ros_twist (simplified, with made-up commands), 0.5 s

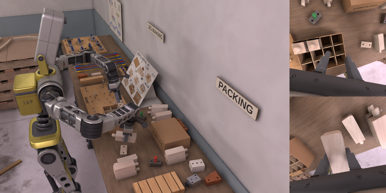R 391 -263 149, -13 22 -97, -33 -93 -17, 40. L 429 18 212, 14 -26 -95, -41 -89 19, 40. Base. Camera 110 -1416 1136, 27 81 -53, 95 -32 0

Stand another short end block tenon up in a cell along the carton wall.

right_twist: {linear: {x: 0.011, y: 0.164, z: 0.091}, angular: {x: 0.41, y: 0.83, z: -1.09}}
right_gripper: {position: 0.029}
left_twist: {linear: {x: -0.105, y: -0.168, z: 0.106}, angular: {x: -0.46, y: -0.88, z: -0.94}}
left_gripper: {position: 0.040}
cmd_vel: {linear: {x: 0.000, y: 0.000}, angular: {z: 0.000}}
